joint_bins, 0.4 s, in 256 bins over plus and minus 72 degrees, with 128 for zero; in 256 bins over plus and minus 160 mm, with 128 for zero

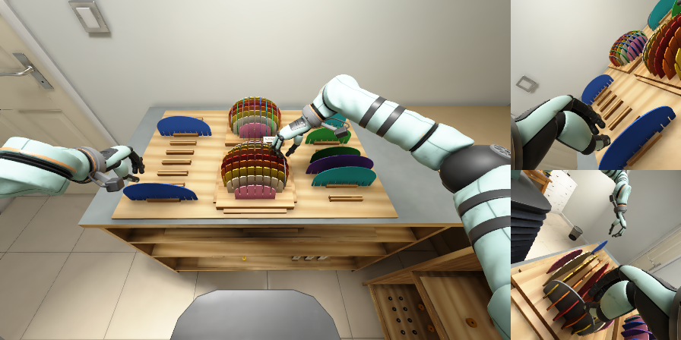R joints 73 47 -57 79 139 -84 -33, 518 -86 968, -6 10 -99, -13 99 10, 10, tips 13 30 104, 18 52 104, 4 53 105. L joints 104 102 -108 143 60 -61 99, 418 294 1003, 12 -1 -99, -99 0 -12, 9, tips 13 -24 105, 19 -46 104, 4 -45 101. Torso joints 250. Base. Head 0 45. Camera 136 1 1369, 62 0 -78, 0 -100 0

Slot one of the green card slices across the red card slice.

133 141 128 139 126 138 145 30 127 126 128 128 129 129 128 128 128 128 128 128 128 127 128 129 26 128 128 128 128 128 128 128 128 128 129 128 128 128 128 128
